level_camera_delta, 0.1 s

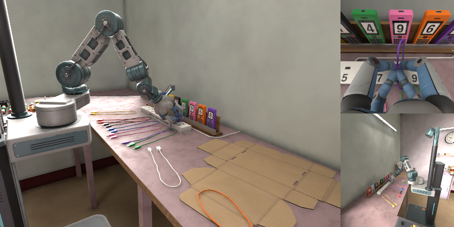R 35 367 1095, 57 73 38, -3 48 -88, 7, tips 0 -18 155, 20 0 155, 0 7 151, -9 0 151. Base. Camera 416, 0 30 95, 100 -1 0

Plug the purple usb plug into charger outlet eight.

R499512499499500503493t500533477i453500459m500466467r536500466 B500500500
